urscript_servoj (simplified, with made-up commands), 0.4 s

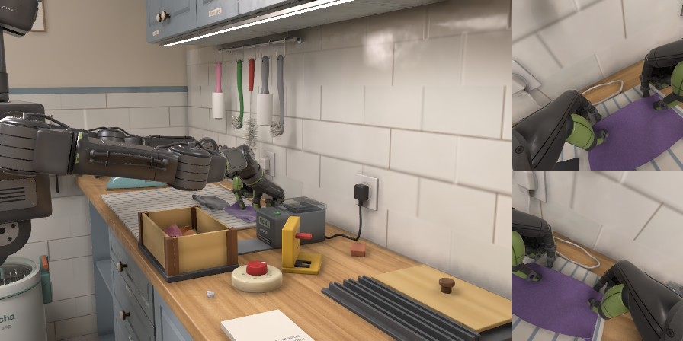R joints 78 13 -83 53 -125 51 -119, 705 -48 30, 6 27 -96, 99 -13 3, 6, tips 16 32 124, 16 61 124, 6 43 73, -10 40 65, -21 39 59. L joints 77 12 -74 39 74 -46 22, 722 72 30, -1 -28 -96, -99 14 -3, 10, tips 16 -28 124, 15 -62 125, 6 -43 73, -10 -40 65, -21 -39 59. Torso joints 437. Base. Camera -101 -1233 406, 54 83 -17, 84 -55 -1
right: servoj([1.3636, 0.2335, -1.4472, 0.9316, -2.1819, 0.8833, -2.0743])
right: rq_move(240)
right: set_thumb([0.016, 0.032, 0.124])
right: set_index([0.016, 0.061, 0.124])
right: set_middle([0.006, 0.043, 0.073])
right: set_ring([-0.010, 0.040, 0.065])
right: set_little([-0.021, 0.039, 0.059])
left: servoj([1.3406, 0.2025, -1.2957, 0.6720, 1.2863, -0.8069, 0.3839])
left: rq_move(229)
left: set_thumb([0.016, -0.028, 0.124])
left: set_index([0.015, -0.062, 0.125])
left: set_middle([0.006, -0.043, 0.073])
left: set_ring([-0.010, -0.040, 0.065])
left: set_little([-0.021, -0.039, 0.059])
set_torso([0.437])
set_base([0.000, 0.000, 0.0000])

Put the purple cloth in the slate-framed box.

right: servoj([1.3631, 0.2183, -1.4453, 0.8949, -2.1731, 0.8711, -2.0961])
right: rq_move(255)
right: set_thumb([0.017, 0.049, 0.119])
right: set_index([0.018, 0.046, 0.120])
right: set_middle([0.006, 0.043, 0.071])
right: set_ring([-0.010, 0.041, 0.062])
right: set_little([-0.020, 0.039, 0.056])
left: servoj([1.3424, 0.1738, -1.2858, 0.6139, 1.2998, -0.7975, 0.3435])
left: rq_move(255)
left: set_thumb([0.015, -0.034, 0.125])
left: set_index([0.015, -0.059, 0.125])
left: set_middle([0.006, -0.043, 0.075])
left: set_ring([-0.010, -0.040, 0.066])
left: set_little([-0.021, -0.039, 0.060])
set_base([0.000, 0.000, 0.0001])
